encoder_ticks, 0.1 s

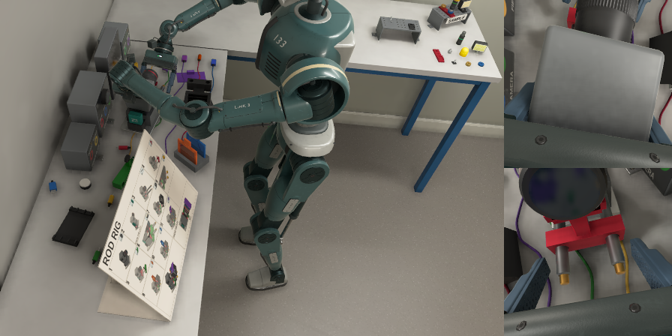R joints 35 59 -58 91 -68 44 -70, 474 -223 47, 26 72 -65, 94 -34 0, 94. L joints 71 -1 -78 50 -88 74 116, 519 -100 102, -15 -43 -89, -94 33 0, 82. Torso joints 494. Base. Camera 401 1108 1226, -15 -62 -77, -99 12 10
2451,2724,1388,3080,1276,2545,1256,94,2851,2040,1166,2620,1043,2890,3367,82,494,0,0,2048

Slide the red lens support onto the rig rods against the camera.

2449,2721,1391,3072,1284,2549,1248,94,2844,2037,1167,2609,1045,2886,3356,70,494,0,0,2048
